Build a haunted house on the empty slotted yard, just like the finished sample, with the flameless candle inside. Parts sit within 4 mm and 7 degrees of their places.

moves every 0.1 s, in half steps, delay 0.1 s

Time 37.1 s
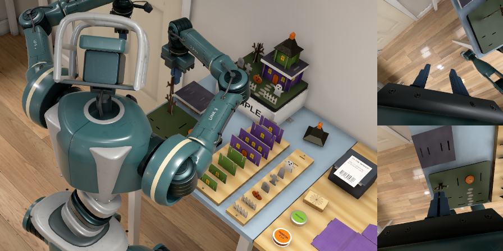C545 R518793594500600500572500431003e556737529 L471781628500600500499500400048e404750604

R500522500
R500528500
R502530501
R500532500
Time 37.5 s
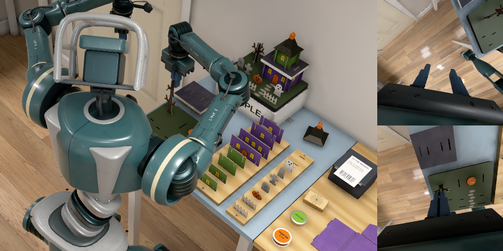C545 R518797594500600500572500431003e557740529 L471781628500600500499500400048e404750604

R500534500
R500532500
R499532497
R497532497
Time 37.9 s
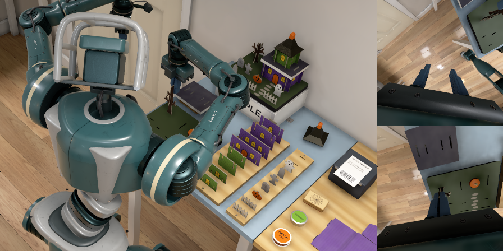C545 R518805594500600500572500431003e557743530 L471781628500600500499500400048e404750604

R499532497
R498532499
R500530500
R500528500
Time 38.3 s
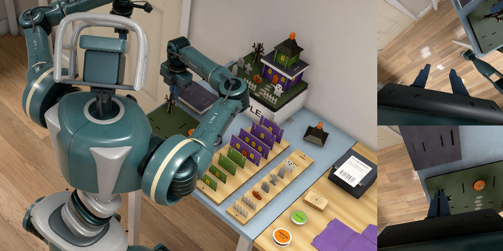C545 R518812594500600500572500431003e558747530 L471781628500600500499500400048e404750604

R500516500
R500504500
hold
hold
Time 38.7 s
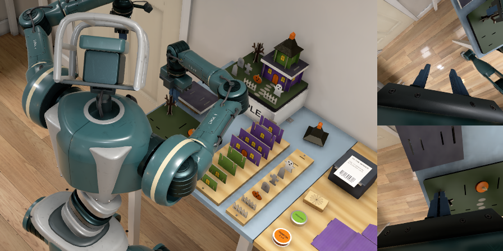C545 R518815593500600500572500431003e558748530 L471781628500600500499500400048e404750604

hold
hold
R500504500500500500513
hold
hold
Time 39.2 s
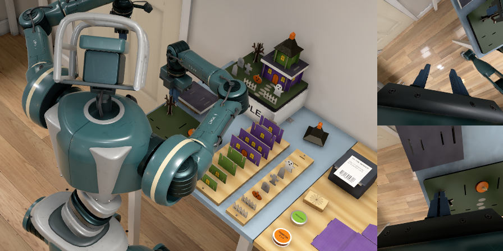C545 R518815593500600500572500431006e558749530 L471781628500600500499500400048e404750604

hold
R500486500
R500464500
R502440501500506500500
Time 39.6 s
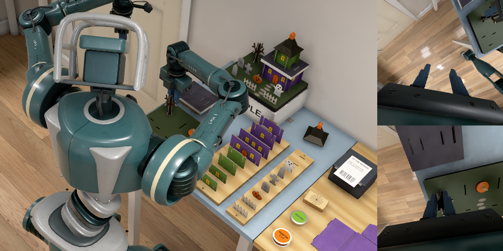C545 R518814593500600500572500431016e558748530 L471781628500600500499500400048e404750604

R505424498500514500500
R519426494500522500500e507454488
R538442489500530500500
R558464483500536500500
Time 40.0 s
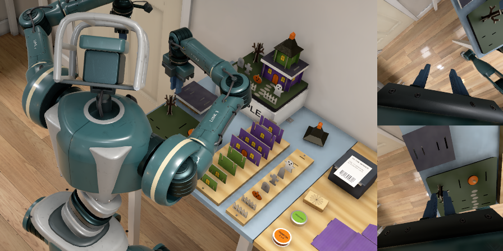C545 R520800593500600500565500424016e559740528 L471781628500600500499500400048e404750604

R570484479500538500500
R574500479498538499500
R574506479498538499500
R576510479500538500500
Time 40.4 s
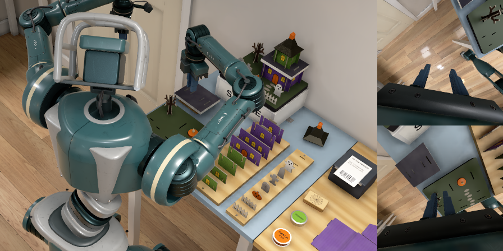C545 R534795589500600500542500409016e567737521 L472781628500600500499500400048e404750604

R576510479500538500500
R574508479499536502500
R574508479500536500500
R576510479500538500500
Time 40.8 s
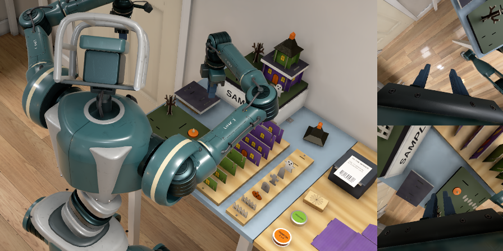C545 R550797585500600500515500401016e576738514 L471781628500600500499500400048e404750604

R576508479500538500500
R576508479500536500500
R573508480498536499500e517496472
R573508480498538499500e515500476
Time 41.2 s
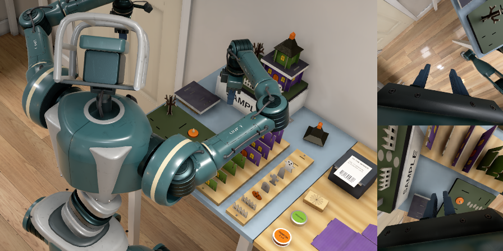C545 R567799580500600500486500401016e582739506 L471781628500600500499500400048e404750604

R576508479500538500500e518506475
R574510479500536500500
R574508479501536498500
R574510479501538498500
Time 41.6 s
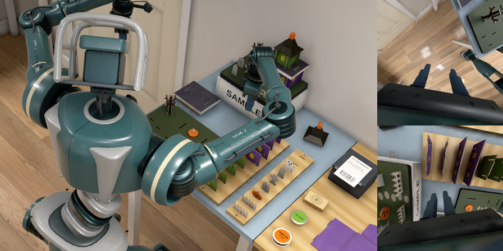C545 R584801576499600500459499409016e586740501 L472781628500600500499500400048e404750604

R576512479500538500500
R564518483500532500500
R550524487500524500500
R529522492500514500500
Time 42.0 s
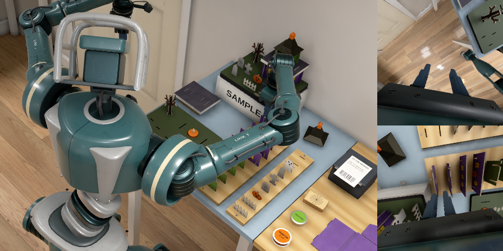C545 R599804571500600500436500423016e588742497 L472781628500600500499500400048e404750604

R512510496
hold
hold
R501512503
